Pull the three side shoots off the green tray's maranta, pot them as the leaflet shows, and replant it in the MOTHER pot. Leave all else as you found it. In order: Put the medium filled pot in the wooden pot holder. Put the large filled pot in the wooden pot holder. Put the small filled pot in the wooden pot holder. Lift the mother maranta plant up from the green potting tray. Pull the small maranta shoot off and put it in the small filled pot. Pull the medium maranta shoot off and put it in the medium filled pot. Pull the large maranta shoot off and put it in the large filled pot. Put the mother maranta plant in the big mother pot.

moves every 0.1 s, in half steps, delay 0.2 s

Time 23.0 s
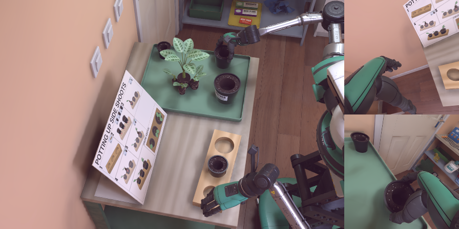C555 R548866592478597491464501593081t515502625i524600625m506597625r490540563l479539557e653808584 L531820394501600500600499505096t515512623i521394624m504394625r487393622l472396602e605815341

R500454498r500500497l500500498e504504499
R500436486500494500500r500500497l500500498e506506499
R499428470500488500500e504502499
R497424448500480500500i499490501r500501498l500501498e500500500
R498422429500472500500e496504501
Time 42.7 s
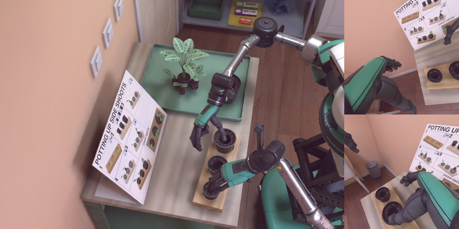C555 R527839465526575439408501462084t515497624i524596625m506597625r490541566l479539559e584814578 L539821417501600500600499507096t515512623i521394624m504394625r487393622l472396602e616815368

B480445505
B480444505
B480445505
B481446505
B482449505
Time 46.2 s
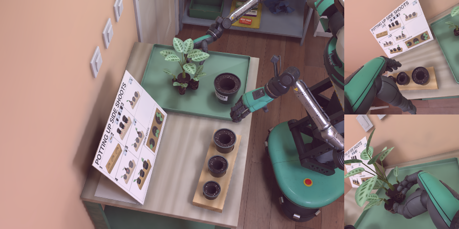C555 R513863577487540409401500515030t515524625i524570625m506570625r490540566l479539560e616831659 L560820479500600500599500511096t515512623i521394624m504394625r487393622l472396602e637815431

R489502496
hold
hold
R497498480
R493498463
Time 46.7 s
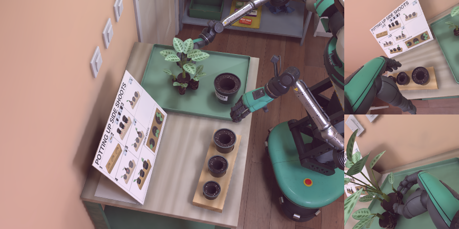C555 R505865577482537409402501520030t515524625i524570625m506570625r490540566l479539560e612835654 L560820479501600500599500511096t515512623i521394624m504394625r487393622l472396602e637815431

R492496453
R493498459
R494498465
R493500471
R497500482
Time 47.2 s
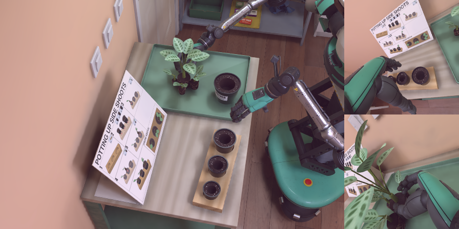C555 R503865567482537409402501520030t515524625i524570625m506570625r490540566l479539560e606830649 L560820479501600500599499511096t515512623i521394624m504394625r487393622l472396602e637815431

R499500494
hold
hold
hold
Li501500500r500508501l500501501
Li502500500m501500500r500538496l502520507
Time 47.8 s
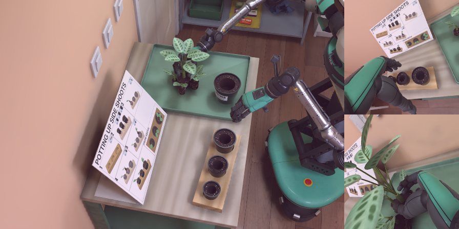C555 R503865564482537409402501520030t515524625i524570625m506570625r490540566l479539560e604829648 L560820479501600500599499511096t515512623i521394624m504394625r487393622l472396602e637815431

Li502500500m502500500r502562471l505552498
Lr502551451l507561471
Rm500500501 Lr503524453l505539452
Ll502512465
Ll500499484
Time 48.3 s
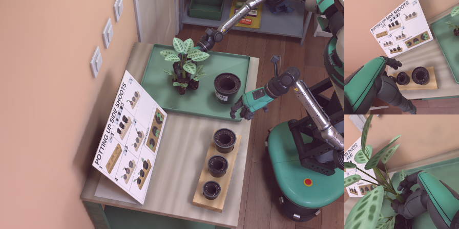C555 R503865564482537409402501520030t515524625i524570625m506570625r490540566l479539560e604829648 L560820479501600500599499511096t515512623i523394624m506394625r490460575l479462577e637815431

Lr500500498
Rt500506500i500495500m500494500 Lt500495501i500509501m500506500r500499499l500499497
Lt500489501i500514501m500511500
Rt500506500i500495500m500493499 Lt500489501i501513500m500512500r500500499
Rt500505500i500495500m500493499 Lt500488500i501511500m500512500
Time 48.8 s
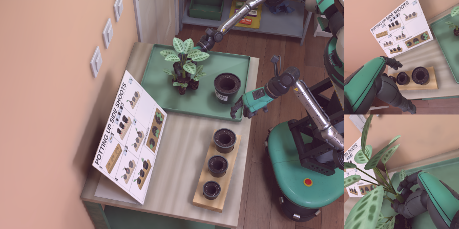C555 R503865564482537409402501520025t515527625i524567625m506567626r490540566l479539560e604829648 L560820479501600500599499511095t515509624i523401625m506398625r490460567l478461560e637815431

Rt500505500i500495500 Lt500488500i500512500m500512500
Rt500505500i500495500m500495500 Lt500487500i500513500m500512500
Rt500505500i500495500m500499500 Lt500488500i500512500m500512500
Rt500500499i500495500 Lt500489500i500512500m500512500
Rt500504499i500499500m500497499 Lt500490500i500512500m500512500
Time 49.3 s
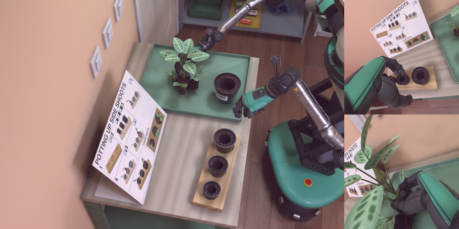C555 R503865564482537409402501520011t515533625i524559626m506560626r490540566l479539560e604829648 L560820479501600500599499511054t515489624i524422625m506418625r490460566l478461560e637815431

Rt500509497i499497498m500495498r500500498l500500498 Lt500491500i500505500m500512500
R500488498t501513496i499496497m500494497r500500497 Lt500490500i500504500m500505500
R500468498t501514496i499495498m499494497l501500497 Lt500497500m500504500
R500450500t501513496r500500497 Lt500496500
R502446502m499493498r500500497l501501497 Lt500497499i500502499m500503499
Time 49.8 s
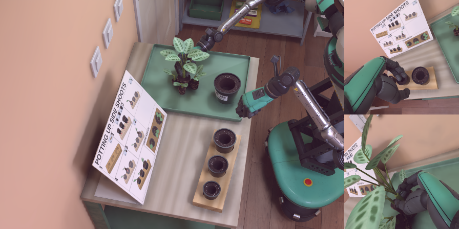C555 R502863564482537409402501520008t515535624i524558625m507559625r490540564l479539558e604825648 L560820479501600500599499511024t515473625i524435626m506434625r490460566l478461560e637815431

R502448502t502512496r500500497 Lt500498500i499500500m501500500
R500448502 Li500499500
R500448502m500493497r500500497l500500498
R500448500
R508446499500496500500 L499502506504502499500
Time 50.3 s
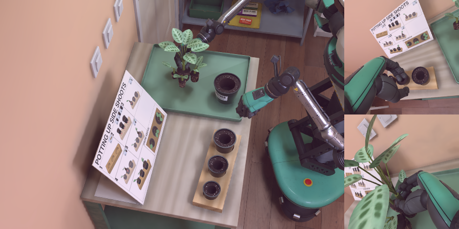C555 R503851564482537409402501520008t515535624i524559625m506559626r491540560l479540555e603814649 L560820479501600500599499511021t515471624i523435625m507435625r490460566l478461560e637815431

R521448502500490500500i499494498r499501498l500501498e518508523 L495506519510506496500
R538460510500480500500e526540534 L488512539517510495500
R553478513500472500500e531560535 L483518554525512494500
R564492515500466500500r500501499l500501499e534562533 L478524563531514491500
R566496517498464500500e533550527 L477524567533516490500
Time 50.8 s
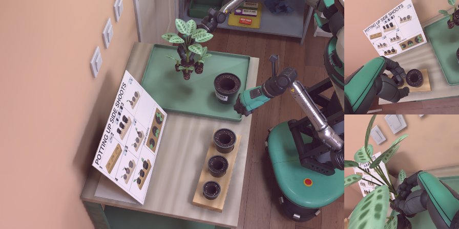C555 R508839565491537408401501510008t515535624i524558625m506559626r490541557l479541552e606812653 L558822485504600509600496506022t515471624i524435625m507435625r490460566l478461560e636816432

R568496515498464500500e528534521 L477524567533518490500
R567498513498464500500r500502499e523522518 L477524567533518490500
R567498513500464500500 L477526567533516490500
R567500513500464500500 L478528569533516490500
R567500511498464500500 L478526569533516492500
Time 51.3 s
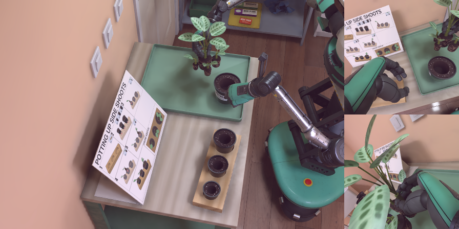C555 R528839569522537410403501477008t515535624i524558625m506559626r490543556l478542551e615824660 L552829506518591537598486486022t515471624i524435625m507435625r490460566l478461560e627824439

R567500511498464500500e513534502 L478526569535516492500
R567500511500464500500e511550496 L477526567535516490500
R567502511500464498500e510556490 L478528569533516490500
R561500510500468498500e506548489 L478528569533516490500
R546500510500474500500e504538489 L478528569533516490500
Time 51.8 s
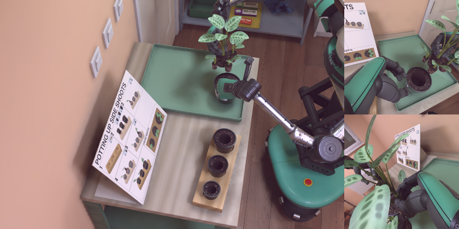C555 R547838572548537420414500448008t515535624i524558625m506559626r490543555l478542551e619832661 L547836525534574558593484467022t515471624i524435625m507435625r490460566l478461560e620833449

R530500507500482500500e501524492 L478530571533516490500
R514500502e499512494 L476528571533516492500
L476528569533516492500
L479526567531516491500
L484524558527512491500
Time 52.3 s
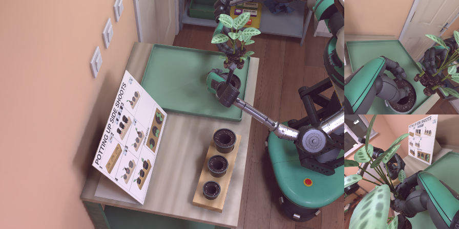C555 R554839574558537427422500438008t515535624i524558625m506559626r490543555l478542551e620837660 L542842544549551571585488449022t515471624i524435625m507435625r490460566l478461560e613841465

Rt503512497 L488516545519508495500
L493510528512506498500
L496502511506502499500
hold
L502498500
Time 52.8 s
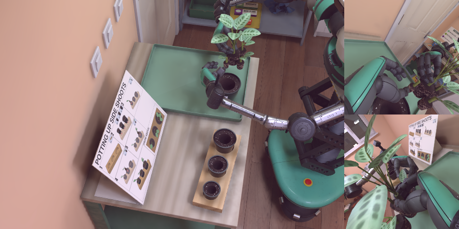C555 R554839574558537427422500438008t516535625i524558625m506559626r490543555l478542551e620838660 L539846554558537573580493441022t515471624i524435625m507435625r490460566l478461560e609843478

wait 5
R502498500
hold
hold
hold
Rt502517494i498492497m499491495 L511500514502500502500
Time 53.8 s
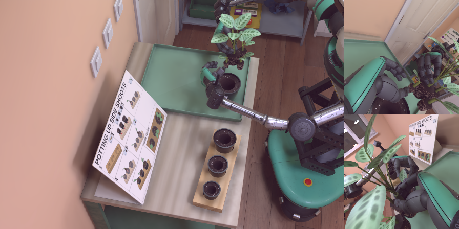C555 R554839574558537427422500438008t516535625i524558625m506559626r490543555l478542551e620837660 L539846554557537573580493441022t515471624i524435625m507435625r490460566l478461560e609843477

Rt503519493i498491497m499490495 L524500530505500503500
Ri498490497 L529500538505500503500
Rm500490496 L527498536504500501500
Rt502519493 L524500532
Ri499490496 L519500527
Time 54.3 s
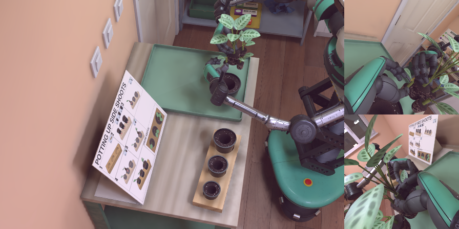C555 R554839574558537427422500438007t516535625i523558626m506558625r490543555l478542551e620837660 L544846561557535574580496441022t515471624i524435625m507435625r490460566l478461560e612847477

L513500514
L505498505
hold
hold
Lt500495500i500505500m500505500
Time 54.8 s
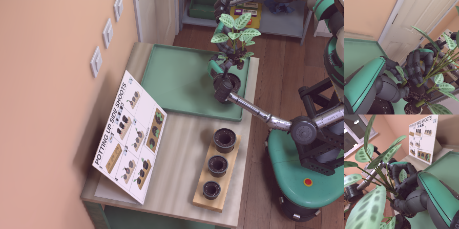C555 R554839574558537427422500438007t515535625i524557625m506558625r490543555l478542551e620837660 L547846564557535575580496441022t515471624i524435625m507435625r490460566l478461560e612849478

hold
Lt500495500i500505500m500506500
Lt500495500i500505500m500506500
Lt500495500i500505500m500506500
Lt500495500i500505500m499506500
Lt500500499i500505500m499501500
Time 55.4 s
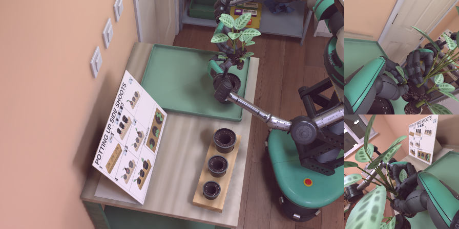C555 R554839574558537427422500438007t515535625i524557625m506558625r490543555l478542551e620837660 L547846564557535575580496441008t515465625i524442625m507443626r490460566l478461560e612849478

Lt500494498i499502499m499503498
L502494500t501486495i498504497m500506496r500499498l501500498
L500488498t502479493i498507497m500509496r500500497
L497484496t502480493i498508497m500509496r500500497l501500497
L497482496r500500497e495488495
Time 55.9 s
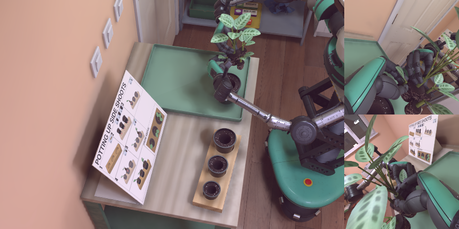C555 R554839574558537427422500438007t515535625i524557625m506558625r490543555l478542551e620837660 L547845564557535575580496441004t515464624i523444625m506445625r490459565l479461558e612849477

L497488496i498509496m499510495r500500497l501500498e495488495
L495492495m498510495r500500497l500500498
L497494494
L500496498i499509497r500500497l500500498
hold
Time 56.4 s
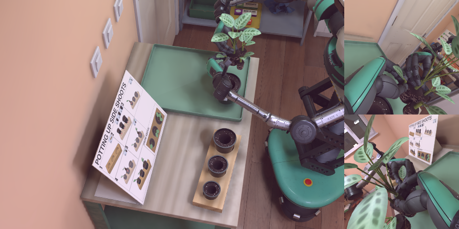C555 R554839574558537427422500438007t515535625i524557625m506558625r490543555l478542551e620837660 L546842563557535575580496441003t515462624i523444625m507445626r490460561l479461555e611846477

Lr500499498l500499498
hold
hold
Lr499499499l500499499
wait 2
L487496484r500499499l500499499
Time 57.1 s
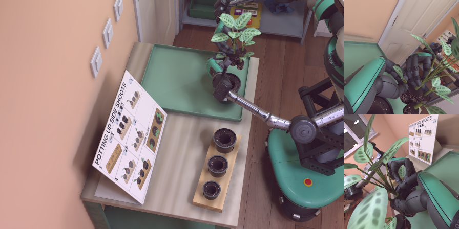C555 R554839574558537427422500438007t515535625i524557625m506558625r490543555l478542551e620837660 L546842563557535575580496441003t515462624i524445625m506445626r490459557l478459552e611846477

L473492464
L461492442500494502500
L459496426498488502500
L458500408498482502500
Rt504520493 L458502398498478502500
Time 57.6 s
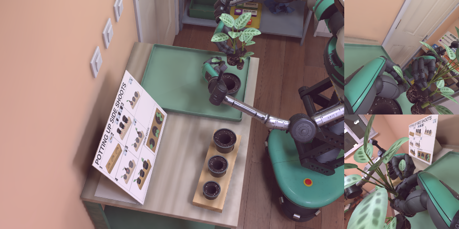C555 R554839574558537427422500438007t515535625i524557625m506558625r490543555l478542551e620837660 L538841552553536577583496444003t515462624i524445625m506445626r490458556l478458551e610843475

L455502394498474502500
L455502394498474502500
L455502396498476502500
L455502396498476502500e505480469
L455502396498474502500
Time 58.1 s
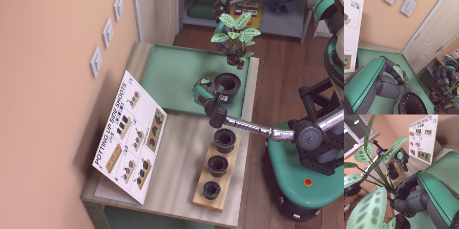C555 R554839574558537427422500438007t515535625i524557625m506558625r490543555l478542551e620837660 L525842526535538586593498463003t515462624i524445625m506445626r490458556l478458551e613841466

L457502394498474502500
L461502393498474502500
L467504394498474502500
L479506390498474502500
L489506388498474502500t501482493r500499500
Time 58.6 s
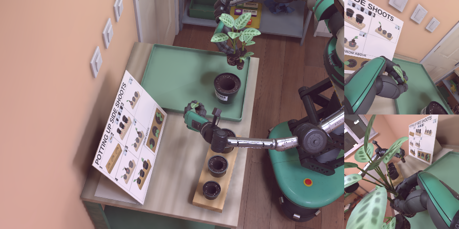C555 R554839574558537427422500438007t515535625i524557625m506558625r490543555l478542551e620838660 L513843499514539591599499486003t515462624i524445625m506445626r490458556l478458551e613836460

R502500500 L502508386498472502500
L515510388498472502500e546514447
L529512389498474502500e557518441
L538512392498476502500
L540514393498476502500
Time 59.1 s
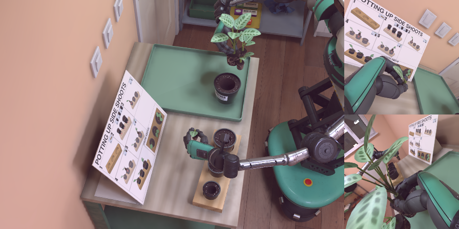C555 R554839574558537427422500438007t515535625i524557625m506558625r490543555l478542551e620837660 L513845469491541591600501510003t515462624i524445625m506445626r490457556l478458551e622837449

L541512395498476502500
L543514395498476502500
L543514395498476502500
L541514397500476502500
L538512404500478502500e546498474
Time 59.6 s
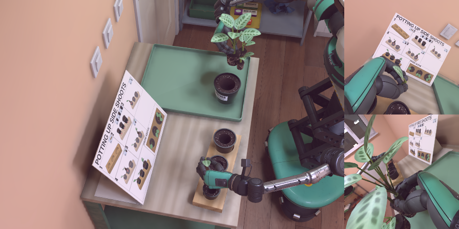C555 R554839574558537427422500438007t515535625i524557625m506558625r490543555l478542551e620838660 L522849444472542587596503529003t515462624i524445625m506445626r490457556l478458551e635841439

L531510423498482502500t501482493i497510496
L521506448498486500500
L512502474
hold
hold
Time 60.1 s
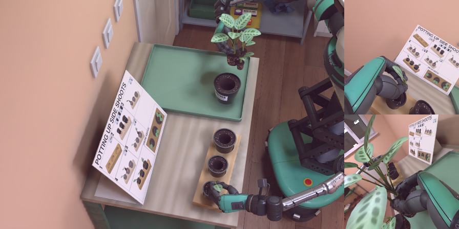C555 R554839574558537427422500438007t515535625i524557625m506558625r490543555l478542551e620838660 L529851423458542580589505545003t515462624i523444625m506445626r490457556l478458551e646841433

L500500500
L500500500
L498502502
L493510516
L486518527502500498500
L488526524
L494528513t500483493i499510496
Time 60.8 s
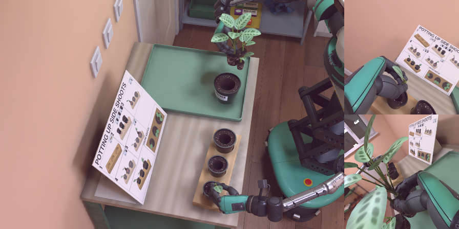C555 R554839574558537427422500438007t515535625i524557625m506558625r490543555l478542551e620838660 L528853425458542580589504545003t515462624i523444625m506445626r490457556l478458551e645842434

L498532502
L500532500
L500532500
L500526500
L500516502
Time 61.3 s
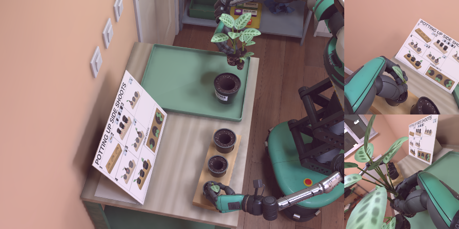C555 R554839574558537427422500438007t515535625i524557625m506558625r490543555l478542551e620838660 L526861427458542581589503545003t514463624i524445625m506445626r490457556l478458551e644845436

hold
hold
R500498500 Lt500491497i499504498m500505497
L500500498500498500500t501500500i500500501m500501500
Lt500501500i500499500m500499500
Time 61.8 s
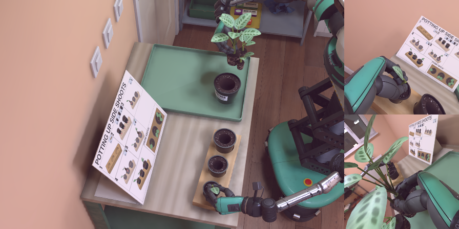C555 R554839574558537427422500438007t515535625i524557625m506558625r490543555l478542551e620838660 L526864428458542581589503545003t514463624i524445625m506445626r490457556l478458551e644846436

L502500500t500501500i500499500m500498500
Lt499501499i500498499
R498498500 L504500497t499502500i500497500m500497500
R487498498500508500500 L511498480t500507500i500493500m500492500r500502503l500502503
R471500497500516500500 L521496460500502500500t501505500r500503504l500501503
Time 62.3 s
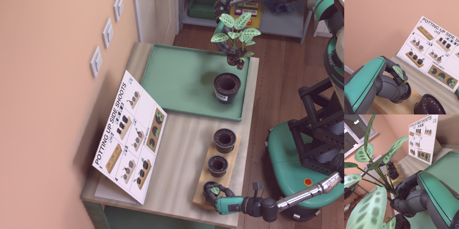C555 R554839574558537427422500438007t515535625i524557625m506558625r490543555l478542551e620838660 L526864427457542580589503546008t514465624i524443625m506442626r490457556l478458551e644846436

R455500496500524500500 L528494442m500496500r500502506l501502506
R440498494500532500500 L534494437i500498500l501500504
R432498494500536500500 L532486442l500500503
R432498494500536500500 L531470454r500500502l500500502
R434498493500536500500 L526444473500502500500r500500502
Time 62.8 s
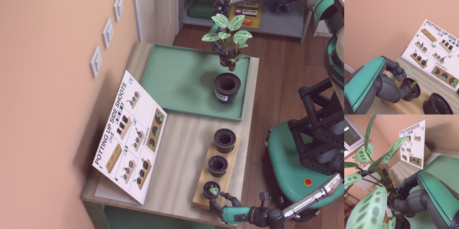C555 R543839572543537418411500454007t516535625i524557625m506558625r490543555l478542551e618838659 L533863415458542581589503545020t515470624i524436625m506435626r490460562l479460557e643843435

R436498493500536500500 L521422490r500500502e524470477
R446496493500530500500 L516412509500502500500r500500502l500500501
R461496495500524502500 L511420529500504500500
R479500498 L503444552l501501501
R494498499 L495464574502504500500
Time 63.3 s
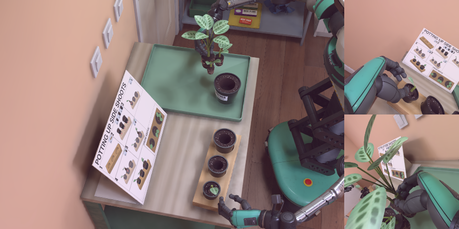C555 R526839570519537409402501480007t516535625i524557625m506558625r490543555l478542551e616837656 L538846411459542581590503544020t515471624i524435625m506435626r490460565l478460559e649837430

R500498500 L488484595502504500500
L484496608
L481502613500504500500
L481502611e506504499
L481502611502504500500e500502500
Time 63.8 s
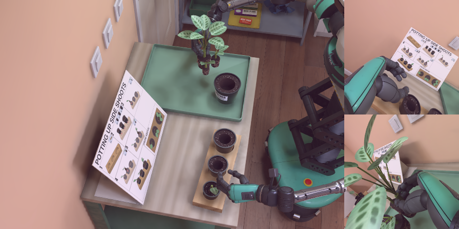C555 R524839570515537408401500484007t516535625i524557625m506558625r490543555l478542551e615836656 L536840434462542582591503541020t515471624i524435625m506435626r490460566l479461560e656838428

L483504611502504502500e494500501
L483502613502504502500e485504507
L483502613500504500500
L483502613500504500500
L485502612
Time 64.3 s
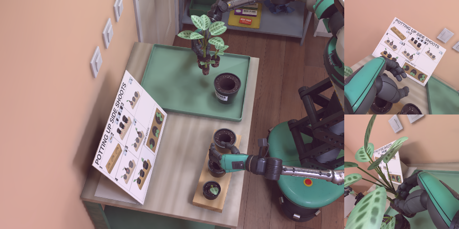C555 R524839570515537408401500484007t516535625i524557625m506558625r490543555l478542551e615836656 L531841464465541584593502538020t515471624i524435625m506435626r490460566l479461560e654839429

L487502612502502500500
L491502611502504500500
L495502612
L498502614500502500500
L502502613500502500500
